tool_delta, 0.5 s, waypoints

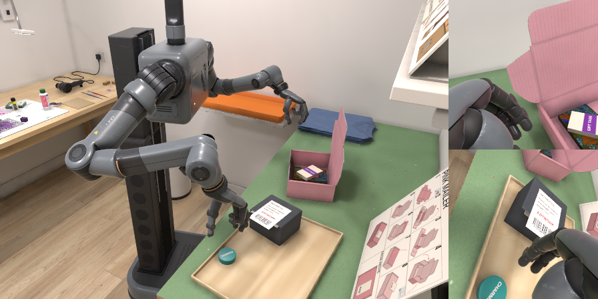R 6 626 690, -10 96 -27, 81 24 53, 75, tips 17 2 124, 28 91 125, 6 95 125, -13 40 67. L 296 570 1274, 0 91 -42, -97 10 22, 26, tips 17 -25 124, 25 -68 125, 6 -68 125, -13 -40 67. Base. Camera 741, 0 49 87, 100 -1 0

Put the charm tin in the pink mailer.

R500500500500500500482t500509500i500495500m500492500r500500499 L500500500500500500499t500500500i500500500m500500500r500500500 B500500500
